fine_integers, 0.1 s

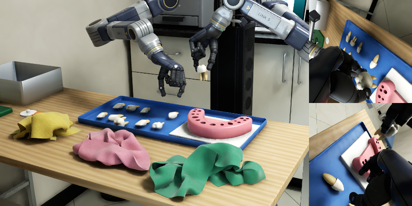R 437 41 94, 27 10 -96, -24 97 3, 24, tips 15 19 124, 15 74 125, 6 43 74, -10 40 66, -21 39 60. L 371 125 178, 46 16 -87, 11 96 24, 19, tips 15 -22 124, 15 -68 125, 6 -45 62, -10 -42 56, -22 -42 51. Base. Camera 1629 818 560, -77 -55 -33, -57 82 -4
43678,4149,9441,-3451,28324,979,2449,1486,1939,12439,1474,7439,12539,633,4336,7417,-1014,4005,6583,-2103,3878,5985,37128,12505,17770,2277,26475,2881,1918,1482,-2249,12440,1516,-6812,12539,636,-4523,6242,-1040,-4213,5621,-2212,-4155,5080,0,0,0

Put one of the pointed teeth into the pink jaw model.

43381,4168,7965,-3039,27000,1411,2432,1483,2023,12438,1467,7400,12538,630,4349,7442,-1021,4014,6518,-2068,3868,5985,40400,13717,16246,565,27314,1947,363,1615,-3290,12254,1636,-5748,12304,639,-4442,6295,-1060,-4233,5609,-2178,-4153,5066,-23,10,0
